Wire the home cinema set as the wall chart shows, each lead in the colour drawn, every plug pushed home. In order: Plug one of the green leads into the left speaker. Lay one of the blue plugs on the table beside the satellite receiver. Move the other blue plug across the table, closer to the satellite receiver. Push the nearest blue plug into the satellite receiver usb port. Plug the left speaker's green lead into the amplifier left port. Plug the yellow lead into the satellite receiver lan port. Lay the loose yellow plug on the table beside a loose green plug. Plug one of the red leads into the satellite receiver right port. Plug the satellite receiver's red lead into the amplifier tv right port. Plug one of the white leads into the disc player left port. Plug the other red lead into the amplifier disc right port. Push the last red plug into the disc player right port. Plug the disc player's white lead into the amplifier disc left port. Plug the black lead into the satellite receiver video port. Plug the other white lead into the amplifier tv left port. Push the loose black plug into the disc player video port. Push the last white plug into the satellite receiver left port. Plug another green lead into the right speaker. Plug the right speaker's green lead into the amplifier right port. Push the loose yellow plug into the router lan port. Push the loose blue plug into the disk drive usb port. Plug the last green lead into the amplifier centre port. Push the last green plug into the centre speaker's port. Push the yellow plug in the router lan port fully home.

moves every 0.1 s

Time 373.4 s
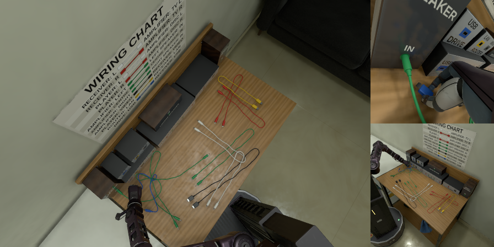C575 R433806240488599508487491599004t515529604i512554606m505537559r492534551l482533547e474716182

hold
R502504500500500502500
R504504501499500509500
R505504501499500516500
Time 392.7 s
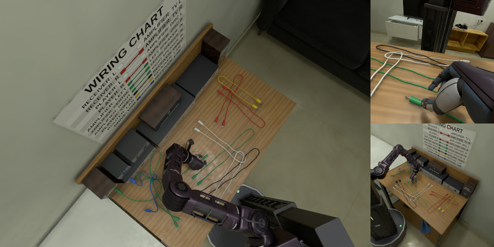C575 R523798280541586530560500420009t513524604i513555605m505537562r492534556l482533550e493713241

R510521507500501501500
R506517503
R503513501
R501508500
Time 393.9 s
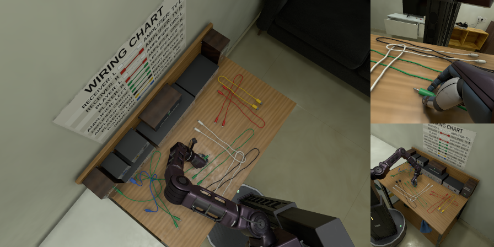C575 R526806282541587529559500419003t513529605i513552606m505537562r492534556l482533550e493719245

Rt500504500i501491499
Rt500501500i501494499
Rt500507497i501490496m500500499r500500499l500500499
Rt501513495i503484494m500500497r500500497l501500498
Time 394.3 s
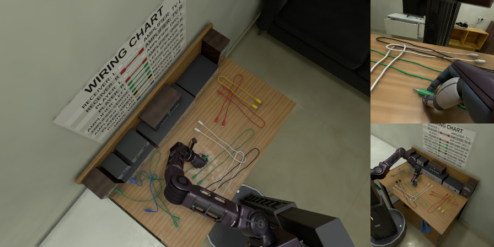C575 R526806282541587529559500419001t513530604i513550606m505537562r492534555l482533549e493719245

R500502501t501517493i503481492
R501498500m500500497l501500498
R501494500t501515494m500500497r500500498l501500498
R501490499t502513495i503485494r500500498
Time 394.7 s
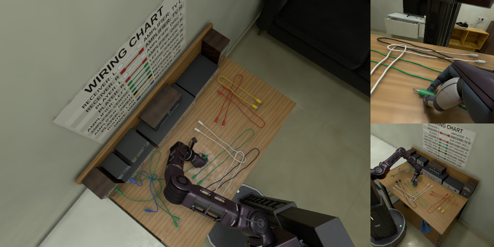C575 R526805283540587529559500419000t512530604i513549606m505537558r492534552l483533547e493718245

R501487499t502508498i502490497m500500497r500500498l500500498
R500486499t501507498i501492497r500500498l500500498e502489500
R500487499m500500498r500500498
R501492499m500500498r500501498l500501499
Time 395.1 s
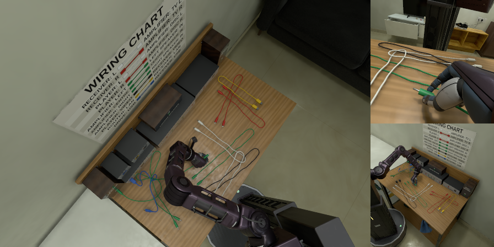C575 R526799283540587529559500419001t513529604i513549606m505537555r492533550l482533545e494713244

Ri501492498
hold
hold
R497493502500495500500
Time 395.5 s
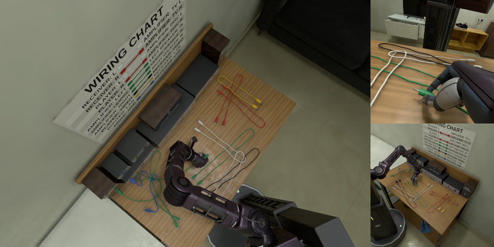C575 R526799283540587530559500420001t513529604i513550606m505537554r492534549l482534544e494713244

R494488505500490500500
R492488506500486500500
R491491507500483500500
R490494508500482500500
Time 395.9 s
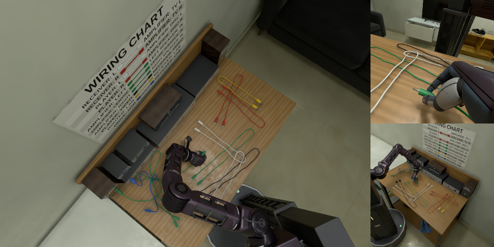C575 R521794286532587538576500435001t513529604i513550606m505537554r492534549l482534544e493710238

R490495508500482500500
R491496507501482500500
R492496507501482500500
R493497506500482500500
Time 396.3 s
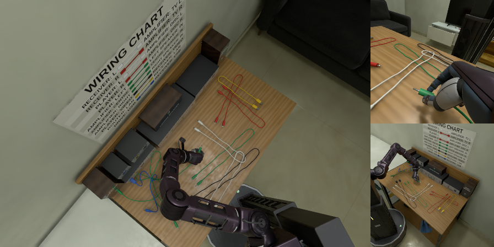C575 R517793290521587545590500457001t513529604i513550606m505537554r492534549l482534544e491709233

R493498506500482500500
R492498507500482500500
R493498507500482500500
R493499507501482500500
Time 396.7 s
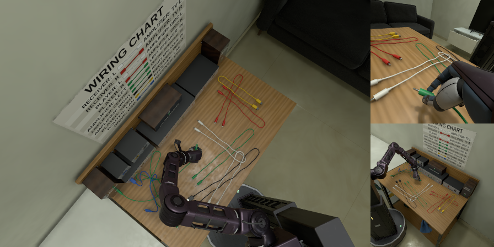C575 R513792294508587549599500484001t513529604i513550606m505537554r492534549l482534544e490709228

R493499506501482500500
R493499506500482500500
R493499507500482500500
R493500507500482500500
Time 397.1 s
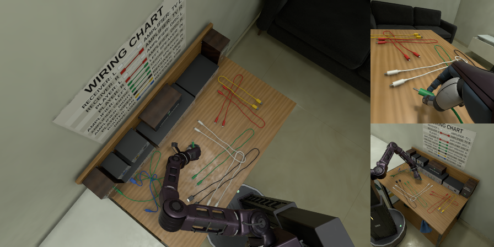C575 R509792297495587550599500511001t513529604i513550606m505537554r492534549l482534544e490708224

R493501507500482501500
R493501507500482501500
R493501507500482500500
R493501508501482500500
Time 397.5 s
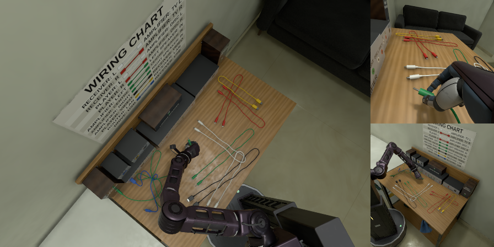C575 R505793300482587546593500537001t513529604i513550606m505537554r492534549l482534544e489709222

R493502508501482500500
R492503508500482500500t501509497i501491497r500501499l500501499
R492504508500482500500i501492497
R492504509500482501500
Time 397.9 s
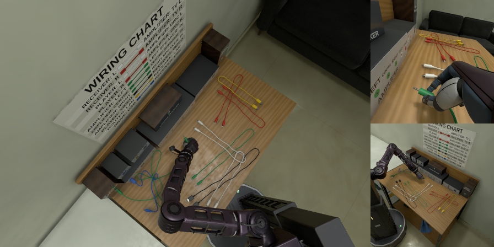C575 R501795304470587540579500561001t513530604i513550606m505537554r492535548l482535544e488713222

R491504509500482501500
R489504510500482500500i502491497
R488505511500484500500t501510497i502489497
R485505513500490500500t501509497i502491497
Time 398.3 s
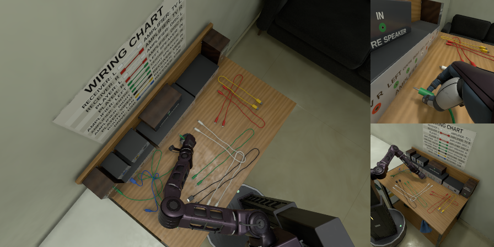C575 R496797308461587531562500578001t513530604i514550606m505537554r492535548l482535543e488717225

R485504513501495500500t501510497i502489497m500501499r499501499
R490502507t500508497i501491497
R497500501500500501500
Rt500508498
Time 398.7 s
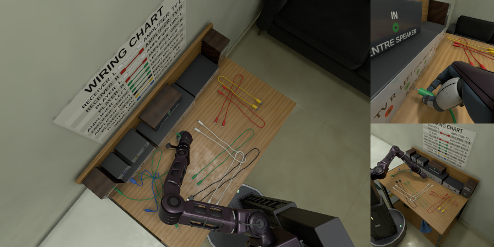C575 R492798311460587530561500580002t514529604i513549606m505538553r491536547l482535543e488719228

Ri501492498m500499501
Rr500500501
hold
hold
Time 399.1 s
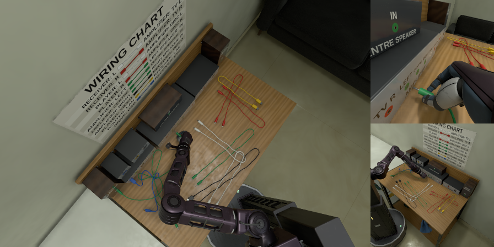C575 R492798311460587530561500579001t514530605i513550606m505537554r491536548l482535543e488719228

hold
hold
hold
hold
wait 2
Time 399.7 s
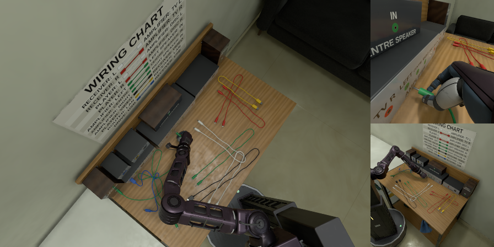C575 R492798311460587530561500580001t514530605i513550606m505537554r491536548l482535543e488719228

hold
hold
hold
R497500502499499498500t500509497i501490497
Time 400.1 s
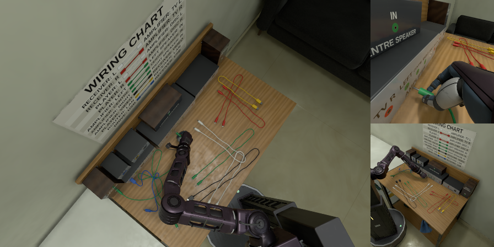C575 R492798311460587530561500580001t514530605i513550606m505537554r491536548l482535543e488719228

R494501504497498496500r500500499
R495500504m500501499
R497499503
R497499501500501500500
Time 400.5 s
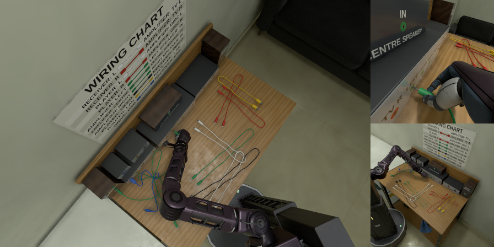C575 R489799313463589527559500580001t514530604i513550606m505538553r491536548l482535543e489716231

R496499501500502500500
R496499502501503500500
R496500502501504500500
R497500501t502510497i502489496
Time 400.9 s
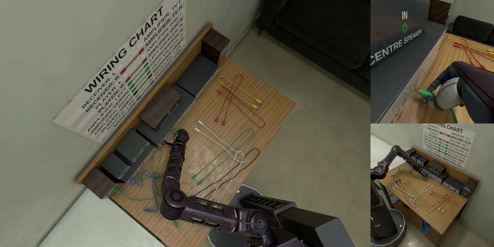C575 R488799314465589530563499577001t512530604i513550606m505538553r491536548l482535543e489716232

Rt502512496i502487495
Rt503514495i503485494
Rt504516494i503484494
R498500500t504521491i504479491
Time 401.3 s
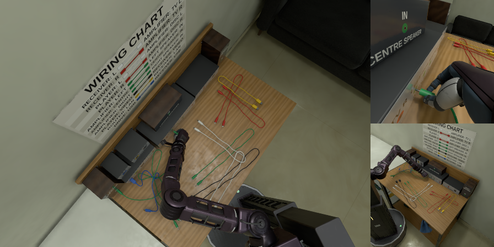C575 R488799314465589530563499577001t512531604i514549606m505538553r491536548l482535543e490716232

R495500501499502499500t505527486i505472485
R492500502498504498500t506528486i506471485
R490499503499505499500i506471484
R489499503500504500500
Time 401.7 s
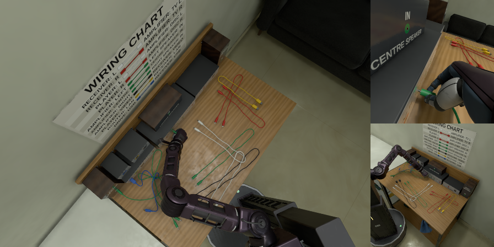C575 R486798315469590530569499573000t510532604i513550606m505538553r491536548l482535543e491715235

R489500504500503500500
R489501504500502501500
R488501503
R490501501
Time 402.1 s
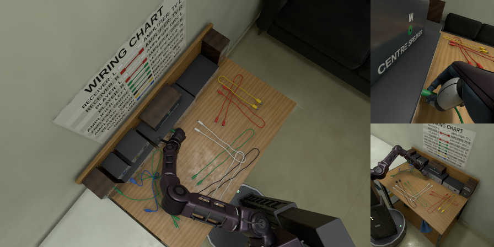C575 R485798316470590531571499570000t508533603i513551606m505538553r491536548l482535543e491715236

R489501500t511526487l500501499
R489502500
Rt508524488i507468483
hold
hold
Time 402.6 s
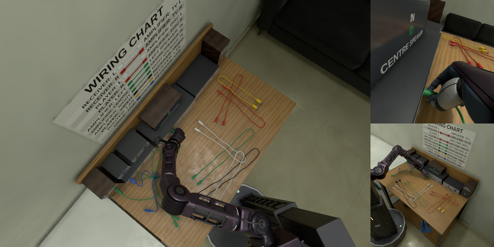C575 R484798316470590531571499570000t506534602i513552606m505538553r491536547l482536542e491715236

R497501500501497501500t505512496i503482494
R503501500501495502500t501500500i500499500
R506501500501495502500t501498500i500502500
R506500500502495502500t500497500i499504500
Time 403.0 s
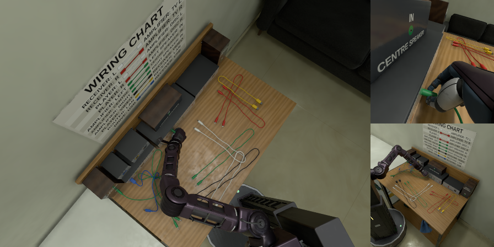C575 R485799316467589531567500574002t507531603i513553606m505538553r491536547l482536542e490715235

R506497498502495502500t502493500i500507499m500500502r500500501l500499501
R507493497501496503500t504492501i500504499m500499505r500499504l501498503
R508488495501496502500t505492501m500499504r500499503l501498503
R510484492501496502500t503496501i500499500m500498504r500499505l501499505
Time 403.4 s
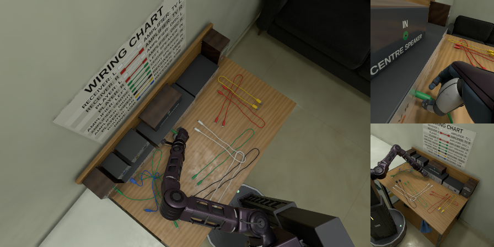C575 R488795314462587530562500578012t512522604i513558605m505537557r491535551l482533545e490714232

R512479490501497502500m500499503r500499504
R513478490501498501500t501501500m500499503r500499504
R509486494m500500502r500500502
R504495498m500500502r500500501l500500501
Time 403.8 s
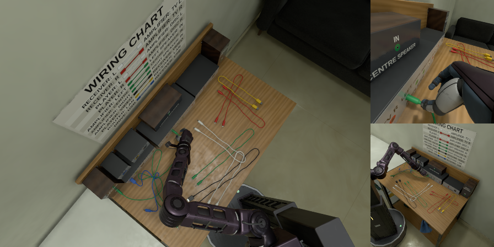C575 R492788311460586530560500580011t513522604i513557606m505536560r491534555l482533549e490709227

hold
Rm500501501
R501499498t500499500m500501501
R506495495l500499501
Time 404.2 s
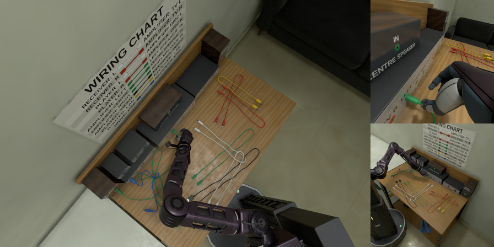C575 R492788311460587530560500580012t513522604i513557606m506536562r491534555l482533549e490708227

R511491491
R517486486
R522483483
R523483483
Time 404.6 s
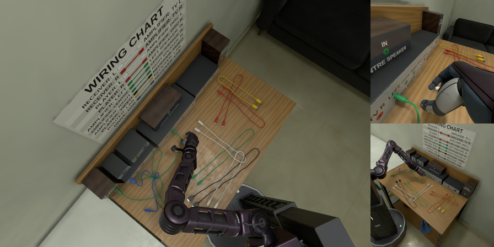C575 R500782305460586530560500580012t513521604i513557606m506536562r491534555l482532550e491704222

R521484484
R514490490
hold
hold
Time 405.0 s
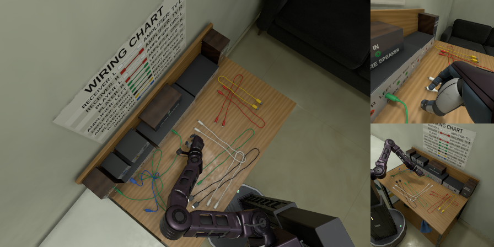C575 R505779302460586530560500580012t513521604i513557606m506536562r491534555l482532550e492701219

hold
hold
B496498500
B490495500
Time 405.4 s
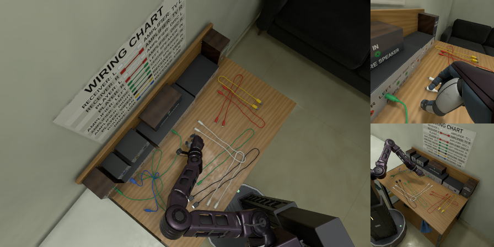C575 R505779302460587530560500580012t513521604i513557606m506536562r491534555l482532550e492701220

B483491500
B476487499
B470484499
B464481500
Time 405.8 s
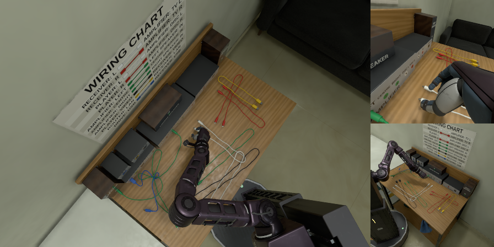C575 R514779313460587530561500580012t513521604i513557606m506536562r491534555l482532550e500701229

B459477500
B454475499
B449473499
B445471499
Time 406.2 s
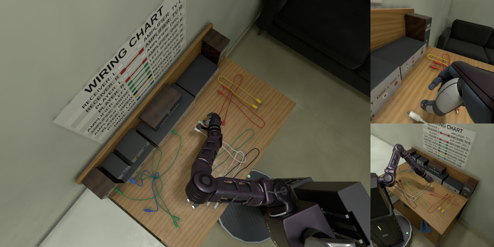C575 R529779332460587530561500579012t513521604i513557606m506536562r491534555l482532550e514701247

B442469499
B441468499
B439466499
B438466499
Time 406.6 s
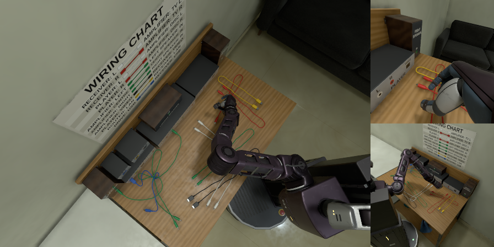C575 R548779356460587530561500579012t513521604i513557606m506536562r491534555l482532550e532701270

B438467499
B439468499
B441468500
B444469500
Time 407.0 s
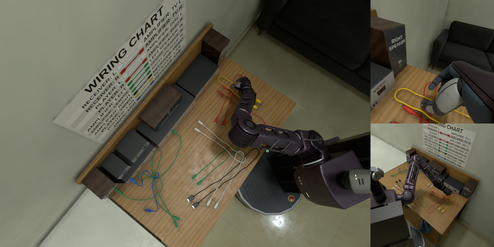C575 R568779379460586530561500579012t513521604i513557606m506536562r491534555l482532550e552701294

B448472499
B452474499
B456476499
B461479499
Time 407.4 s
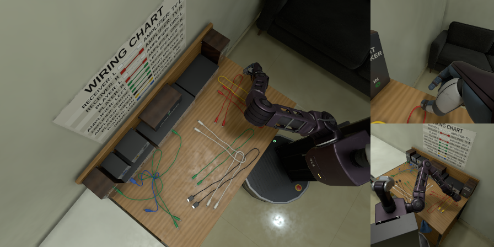C575 R583779398460587530561500579012t513521604i513557606m506536562r491534555l482532550e567701313

B466482500
B473486500
B480489500
B487493500
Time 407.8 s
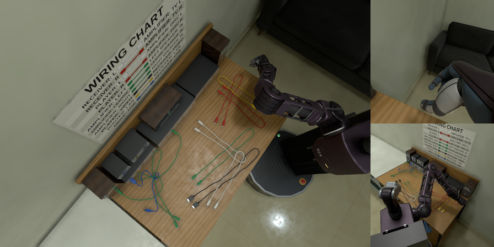C575 R591779407460586530561500579012t513521604i513557606m506536562r491534555l482532550e576701324

B494497500
hold
hold
hold
